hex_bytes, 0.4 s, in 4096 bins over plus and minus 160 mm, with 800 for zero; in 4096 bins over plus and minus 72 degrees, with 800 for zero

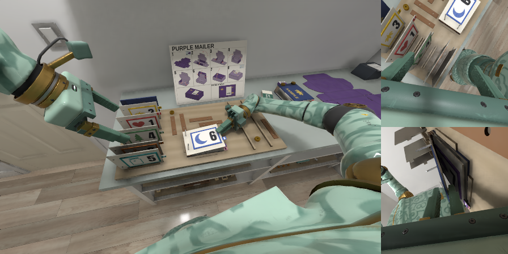R 125 442 328, -78 27 -57, 29 96 5, 16. L -183 239 210, 40 88 24, 51 0 -86, 110. Base. Head -21 51. Camera 505, 0 78 63, 100 0 0

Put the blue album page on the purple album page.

72D82260B79C81D83CD9B800800800800800800000800800800800800
